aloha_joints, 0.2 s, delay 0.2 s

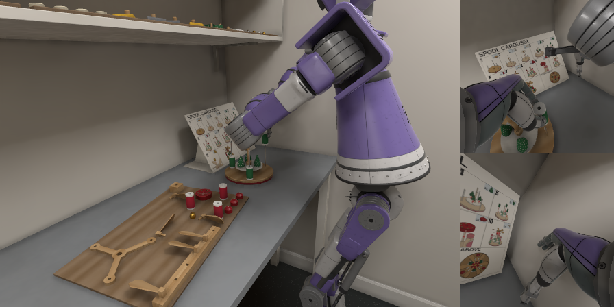R joints -63 132 30 108 25 -79 140, 490 -400 172, 27 -32 -91, 59 -69 42, 96, tips 15 -12 123, 21 106 124, 4 106 125, -13 107 122. L joints 62 11 -78 109 18 -78 88, 387 -163 177, -4 -38 -93, -99 14 -2, 13, tips 16 -26 124, 16 -64 126, 7 -45 63, -10 -43 56. Torso joints 520. Base. Camera -135 899 501, 53 -78 -33, -84 -54 -4
[1.083, 0.187, -1.363, 1.895, 0.312, -1.358, 1.527, 0.14, 0.016, -0.026, 0.124, 0.016, -0.064, 0.126, 0.007, -0.045, 0.063, -0.010, -0.043, 0.056, -1.102, 2.303, 0.525, 1.886, 0.437, -1.381, 2.450, 1.00, 0.015, -0.012, 0.123, 0.021, 0.106, 0.124, 0.004, 0.106, 0.125, -0.013, 0.107, 0.122, 0.520, 0.000, 0.000, 0.000]

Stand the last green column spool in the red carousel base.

[1.005, 0.196, -1.429, 1.782, 0.212, -1.210, 1.555, 0.00, 0.017, -0.041, 0.120, 0.018, -0.049, 0.121, 0.007, -0.045, 0.063, -0.010, -0.043, 0.056, -1.102, 2.303, 0.525, 1.886, 0.437, -1.382, 2.450, 1.00, 0.015, -0.012, 0.123, 0.021, 0.106, 0.124, 0.004, 0.106, 0.125, -0.013, 0.107, 0.122, 0.520, 0.000, 0.000, 0.000]
